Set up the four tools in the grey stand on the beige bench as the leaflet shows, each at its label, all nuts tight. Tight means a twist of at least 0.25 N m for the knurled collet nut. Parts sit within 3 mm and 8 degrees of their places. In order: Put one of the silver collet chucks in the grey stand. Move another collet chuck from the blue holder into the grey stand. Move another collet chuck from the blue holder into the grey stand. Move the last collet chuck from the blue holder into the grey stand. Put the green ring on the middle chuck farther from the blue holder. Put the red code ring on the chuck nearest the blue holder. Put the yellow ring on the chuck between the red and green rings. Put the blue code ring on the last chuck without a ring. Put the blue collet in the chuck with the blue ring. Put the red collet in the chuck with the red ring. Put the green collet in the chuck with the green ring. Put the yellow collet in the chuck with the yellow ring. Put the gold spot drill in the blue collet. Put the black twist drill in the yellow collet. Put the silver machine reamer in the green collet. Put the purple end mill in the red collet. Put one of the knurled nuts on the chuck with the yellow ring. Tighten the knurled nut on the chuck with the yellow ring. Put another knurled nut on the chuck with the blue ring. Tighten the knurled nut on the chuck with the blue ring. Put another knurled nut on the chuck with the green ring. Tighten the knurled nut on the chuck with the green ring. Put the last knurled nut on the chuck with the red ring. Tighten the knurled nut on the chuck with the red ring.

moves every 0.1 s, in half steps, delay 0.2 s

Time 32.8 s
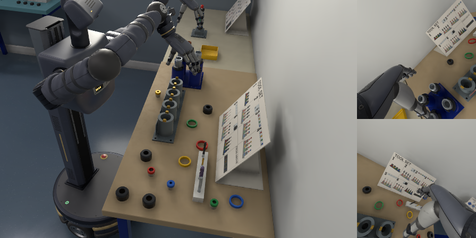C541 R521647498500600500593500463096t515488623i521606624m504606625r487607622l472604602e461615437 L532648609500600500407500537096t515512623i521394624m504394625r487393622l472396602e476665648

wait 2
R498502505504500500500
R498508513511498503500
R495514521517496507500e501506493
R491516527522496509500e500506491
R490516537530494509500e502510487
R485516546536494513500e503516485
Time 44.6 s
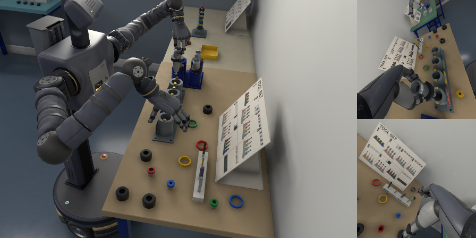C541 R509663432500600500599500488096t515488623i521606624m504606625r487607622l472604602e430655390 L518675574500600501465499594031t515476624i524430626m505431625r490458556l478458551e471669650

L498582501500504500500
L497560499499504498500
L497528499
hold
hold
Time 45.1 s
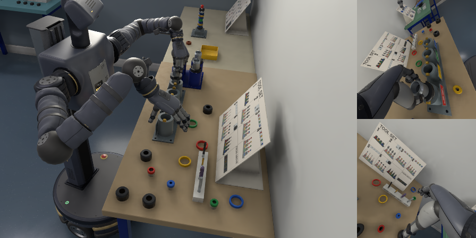C541 R509663432500600500599500488096t515488623i521606624m504606625r487607622l472604602e430655391 L518696574500600500469500595031t515476624i524430626m505431625r490458556l478458551e463676651

hold
hold
hold
hold
hold
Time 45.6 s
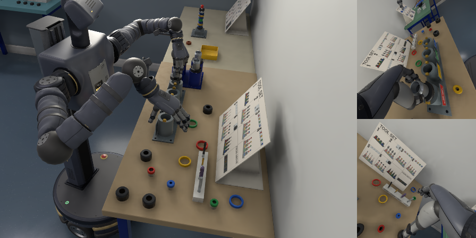C541 R509663432500600500599500488096t515488623i521606624m504606625r487607622l472604602e430655390 L518696574500600500469500595031t515476624i524430626m505431625r490458556l478458551e463676651

L497496499
L497502499498502501500
L499504498
L500504500
L500504500
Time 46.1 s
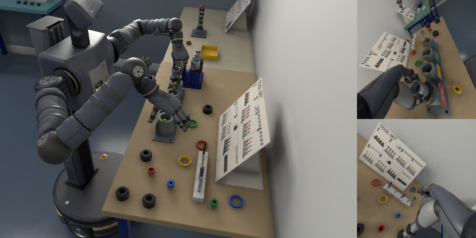C541 R509663432500600500599500488096t515488623i521606624m504606625r487607622l472604602e430655390 L518698574500600499470500595031t515476624i524430626m505431625r490458556l478458551e463676652

L497504499
L496506497t503463485m501518492r500499499
L497506499e499514498
hold
hold
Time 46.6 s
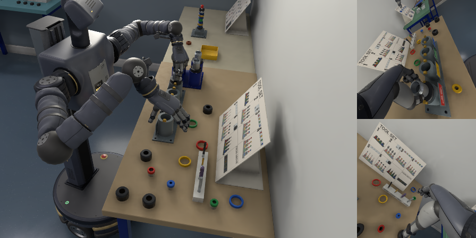C541 R509663432500600500599500488096t515488623i521606624m504606625r487607622l472604602e430655390 L519702574500600499470501595031t515477624i524430626m507431625r490457556l478458551e462678651

hold
L496498497t502471490i497516495m499513495
Lt500490498i499506499m500505499
L497492499t500501500i500499500m500499500
L498488501t500502500i501498500m501498500
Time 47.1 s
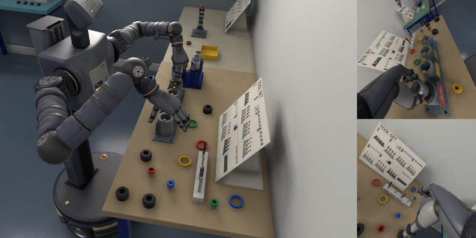C541 R509663432500600500599500488096t515488623i521606624m504606625r487607622l472604602e430655390 L518702574500600499470501595032t515477624i524430626m506430625r490457556l478458551e461679651

L498466501500498500500t500503500i500497500m500497500
L501442502500496500500t501503500i500496500m500496500
L510426511502494499500t501508500i500493500m500492500r500502504l500502504
L521426523503492501500t500505500i500495500m500495500l500501503
L539452545501490502500r500502507l501502506
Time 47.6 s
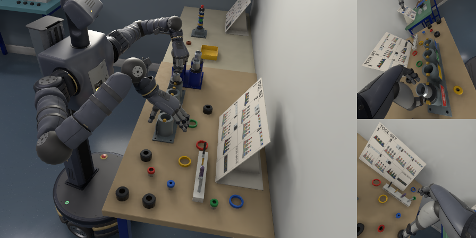C541 R509663432500600500599500488096t515488623i521606624m504606625r487607622l472604602e430655390 L519690575501600500467501594043t515483624i524424626m507424626r490458556l478459552e465676651

L557482567500490500500
L567502580500490500500t500499500r500500504l500500503
L568514584500490500500r500500502l500500502e498494501
L569518581502490499500r500500502l500500502
L566520576502490499500r500500502
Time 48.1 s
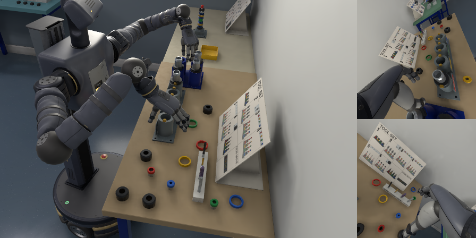C541 R509663432500600500599500488096t515488623i521606624m504606625r487607622l472604602e430655390 L534685593500600499458501591048t515485624i524422626m507421626r490459564l478461558e467674651

L550530557502492499500
L533538537502494499500
L514526518502496499500
L503508505
hold
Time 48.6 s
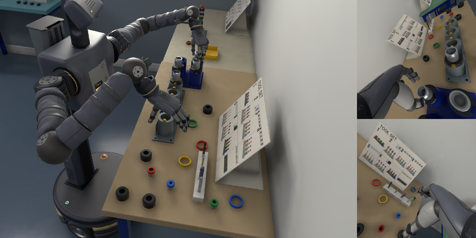C541 R509663432500600500599500488096t515488623i521606624m504606625r487607622l472604602e430655390 L546693606500600500453500588048t515485624i524422626m507421626r490459566l478461560e468674650

hold
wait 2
L500500500
L502500499
hold
hold
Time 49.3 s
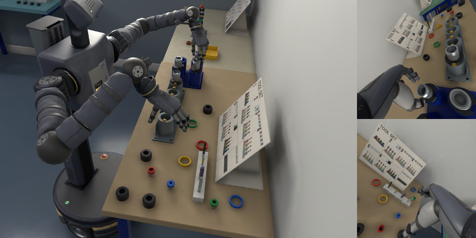C541 R509663432500600500599500488096t515488623i521606624m504606625r487607622l472604602e430655390 L546693606500600500452500588048t515485624i524422626m507421626r490459566l478461560e468674650

hold
L498518501
L498538501
L500544500
L501538502
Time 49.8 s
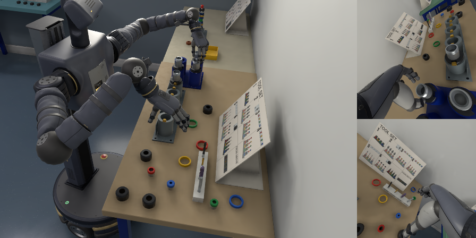C541 R509663432500600500599500488096t515488623i521606624m504606625r487607622l472604602e430655390 L546697606500600500452500588048t515485624i524422626m507421626r490459566l478461560e467675651

L500524500
hold
hold
hold
Lt500495500i500506499m500506499
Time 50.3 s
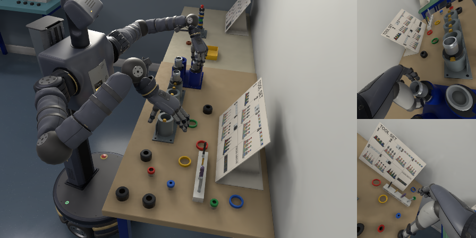C541 R509663432500600500599500488096t515488623i521606624m504606625r487607622l472604602e430655390 L546702606500600500452500588048t515485624i524422626m507421626r490459566l478461560e465676651

L501502502
Lt500495500i500506500m500506500
L500502500t500496500i500504500m500505500
Lt500496500i500504500m499500500
L500498500t500496500i499500500
Lt500494499i499503500m500504499
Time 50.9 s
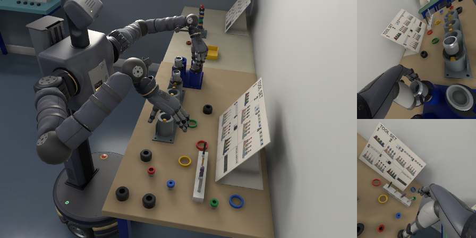C541 R509663432500600500599500488096t515488623i521606624m504606625r487607622l472604602e430655390 L546703606500600500452500588035t515479625i524429625m506427625r490459566l478461560e465676651

L500496500t502480495i498510498m500512497r500500498l500500498
Lt502478494i499513497m500513496r500500497l501500497
L500494500t502476492i499513496m499513495
L500490500t502472491i498514496m499514495r500500497l501499497
L500484500t502469489i498516495m499516494r500500497
L499462498499508498500t503466487i498518495m500518493l500500498
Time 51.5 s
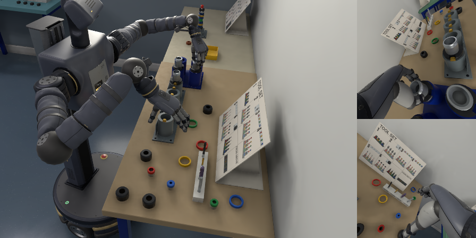C541 R509663432500600500599500488096t515488623i521606624m504606625r487607622l472604602e430655390 L546702606500600500452500588031t516476624i524430625m506429625r490459562l479460556e466676651

L499436498499516498500t503464485i498519494m500519492r500500497l500500498
L498408496500522500500t504462484i497521494m500521492l500500498
L495384496500524500500r500499497l500499498
L494378489500526500500
L491390482500528500500
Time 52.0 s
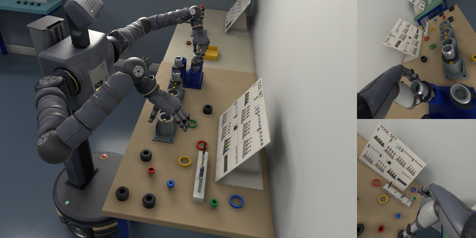C541 R509663432500600500599500488096t515488623i521606624m504606625r487607622l472604602e430655390 L546685606500600500466500594031t515476624i524431626m507429626r490459558l479460553e472669649

L483416464502530499500m499521491r499499498l500499499
L473442444500532500500
L465464424500534500500
L460480410500534500500
L457488405500532500500e522480486
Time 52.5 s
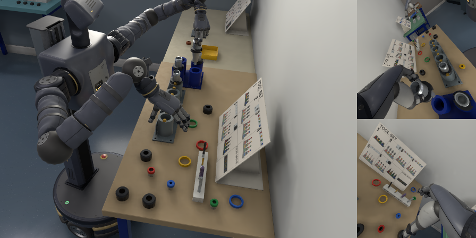C541 R509663432500600500599500488096t515488623i521606624m504606625r487607622l472604602e430655390 L541667595500600500495500600031t515476624i524431626m507430626r490458556l478458551e481657645

L456490403500532500500
L456490401498532501500
L456488401498532501500
L456488403498532501500
L456488403498534501500
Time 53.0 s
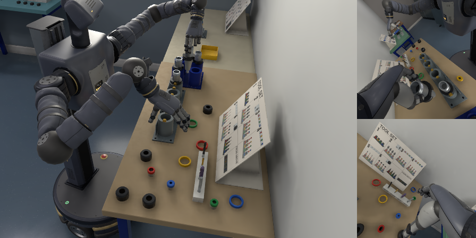C541 R509663432500600500599500488096t515488623i521606624m504606625r487607622l472604602e430655390 L530666568500600501526499596031t515476624i524431626m507430626r490458556l478458551e488649640

L456488403498532501500
L458490402500532500500e545460447
L458490402499532498500
L457492405497534499500
L462498418498534501500
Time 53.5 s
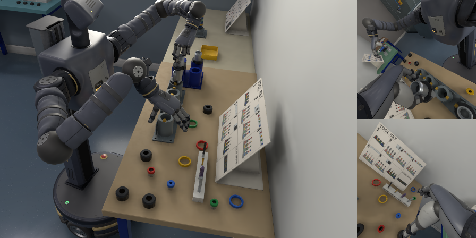C541 R509663432500600500599500488096t515488623i521606624m504606625r487607622l472604602e430655390 L518665542500600501555499583031t515476624i524431626m507430626r490458556l478458551e499637626

L470512434498532501500
L480542452498530501500
L485574467498528501500
L492592484498526501500e524518476
L495592496499524498500e518516482
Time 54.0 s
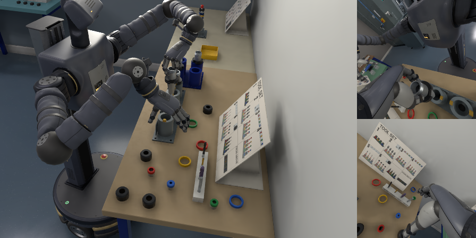C541 R509663432500600500599500488096t515488623i521606624m504606625r487607622l472604602e430655390 L511678524500600500579500561030t515476624i524431626m507430626r490458556l478458551e509633612

L498580501499522498500e513508482
L498560501500518500500e510502481
L498528501500510500500e506502490
L498504501e501500497
Le498496501
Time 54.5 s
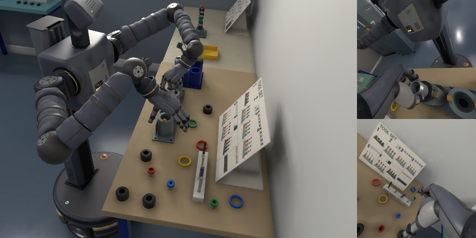C541 R509663432500600500599500488096t515488623i521606624m504606625r487607622l472604602e430655390 L511696524500600500588500548031t515476624i524431626m507430626r490458556l478458551e513636607

hold
hold
L498498501
L498502501501500502500
L498504501
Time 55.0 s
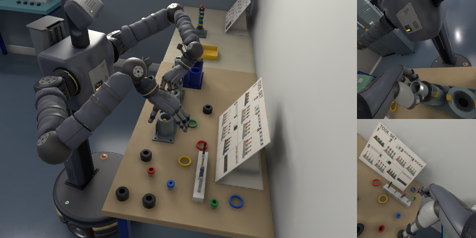C541 R509663432500600500599500488096t515488623i521606624m504606625r487607622l472604602e430655390 L511697524500600500588500548030t515476624i524431626m507430626r490458556l478458551e513636607

L498502501
L497504499
L497504499
L498506501
L498504501
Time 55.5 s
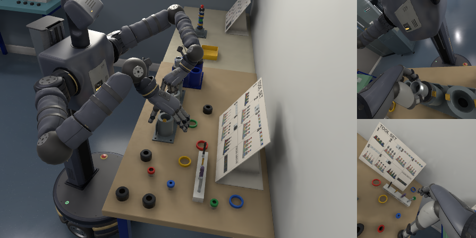C541 R509663432500600500599500488096t515488623i521606624m504606625r487607622l472604602e430655390 L511700525499600501588501548030t515476624i524431626m507430626r490458556l478458551e514638607

L497500499
L497494499
hold
hold
hold
